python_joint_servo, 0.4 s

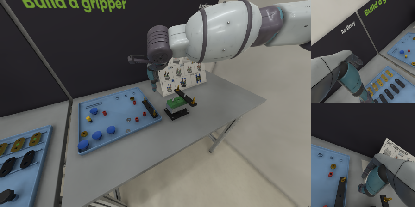R joints 147 45 -110 120 66 -78 88, 712 -139 135, 0 -4 -100, 98 -19 0, 11, tips 21 35 153, 23 79 155, 8 54 93. L joints 44 82 37 116 88 -104 21, 505 547 357, 0 0 -100, -100 0 0, 119, tips 21 14 152, 30 -130 154, 6 -130 154. Torso joints 365. Base. Head -15 42. Camera 238 -21 441, 72 -19 -67, -26 -97 0
right.servo_j([2.565, 0.793, -1.925, 2.098, 1.154, -1.368, 1.535])
right.gripper.move(0.011)
right.move_thumb(0.021, 0.035, 0.153)
right.move_index(0.023, 0.079, 0.155)
right.move_middle(0.008, 0.054, 0.093)
left.servo_j([0.769, 1.425, 0.649, 2.016, 1.538, -1.813, 0.365])
left.gripper.move(0.119)
left.move_thumb(0.021, 0.014, 0.152)
left.move_index(0.030, -0.130, 0.154)
left.move_middle(0.006, -0.130, 0.154)
torso.move(0.365)
base.move(0.000, 0.000, 0.000)
head.move(-0.260, 0.728)

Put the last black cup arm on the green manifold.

right.servo_j([2.522, 0.794, -1.916, 2.069, 1.136, -1.184, 1.329])
right.move_thumb(0.022, 0.036, 0.154)
right.move_index(0.023, 0.081, 0.155)
head.move(-0.258, 0.727)
